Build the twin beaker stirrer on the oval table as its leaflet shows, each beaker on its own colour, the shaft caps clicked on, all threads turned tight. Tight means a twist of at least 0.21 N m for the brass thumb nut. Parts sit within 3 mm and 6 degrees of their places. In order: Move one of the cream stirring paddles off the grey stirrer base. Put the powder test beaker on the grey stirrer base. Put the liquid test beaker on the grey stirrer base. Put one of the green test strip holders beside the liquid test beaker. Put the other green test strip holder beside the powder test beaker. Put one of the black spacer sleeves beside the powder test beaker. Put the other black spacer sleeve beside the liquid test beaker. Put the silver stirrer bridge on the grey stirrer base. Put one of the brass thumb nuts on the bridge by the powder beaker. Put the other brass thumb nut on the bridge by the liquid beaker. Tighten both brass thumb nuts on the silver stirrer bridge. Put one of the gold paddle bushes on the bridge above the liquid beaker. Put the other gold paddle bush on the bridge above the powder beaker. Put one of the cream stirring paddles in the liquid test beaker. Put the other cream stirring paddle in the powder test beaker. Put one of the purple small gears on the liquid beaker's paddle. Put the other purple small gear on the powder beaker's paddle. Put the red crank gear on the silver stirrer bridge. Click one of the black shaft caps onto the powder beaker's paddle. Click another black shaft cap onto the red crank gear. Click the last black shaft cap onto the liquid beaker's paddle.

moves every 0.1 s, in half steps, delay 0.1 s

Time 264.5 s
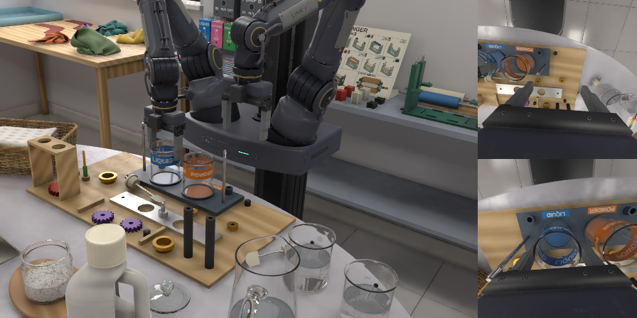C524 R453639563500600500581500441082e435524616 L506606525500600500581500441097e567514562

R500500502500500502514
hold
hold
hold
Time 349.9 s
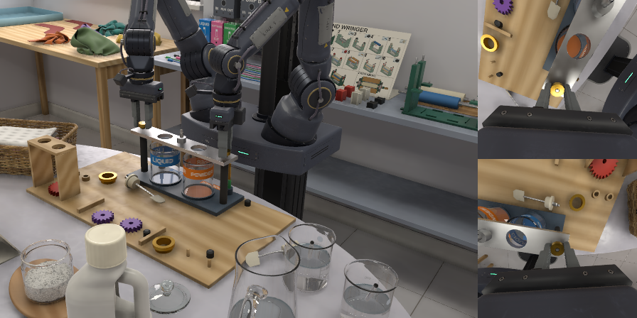C524 R436624576500600500407500536025e433518639 L494623533500600499527500596025e545513564

R502498502500546500500 L502500502500548500500
R502498502500590500500 L502500502500590500500
R502498502500614500500 L502500502500612500500
R502498502500620500500 L502500502500618500500
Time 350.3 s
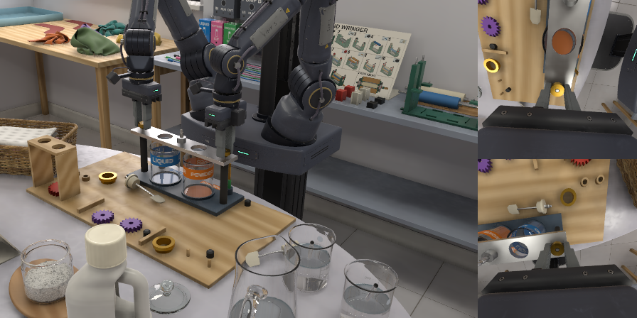C524 R436624576500600500437500578025e435517639 L495623533500600499572500570025e547513561

R502498502500620500500e521490490 L502500502502620500500
R502498502500616500500 L502500502500616498500
R502498502500616500500 L502500502500618498500
R502498502500618500500 L502500502500618498500
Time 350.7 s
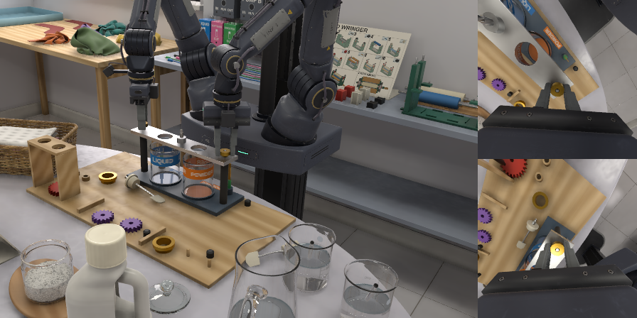C524 R436624576500600500517500599025e439516637 L495623533500600499600500492025e550514558

R502498500500618500500 L502500502500618500500
R502498500500620500500 L502500502500620498500
R502498500500618500500 L502500502500618498500
R502498502500616500500 L500500502500616498500
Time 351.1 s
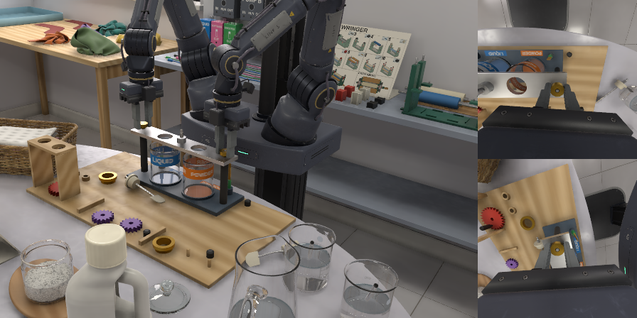C524 R436624576500600500585500552025e442514636 L495623533500600500560500420025e552516555

R502498502500618500500 L500500502500618498500
R502498502500618500500 L500500502500618500500
R502498500500620500500 L500500502500620500500
R502498500500616498500e525496486 L500500502500616500500
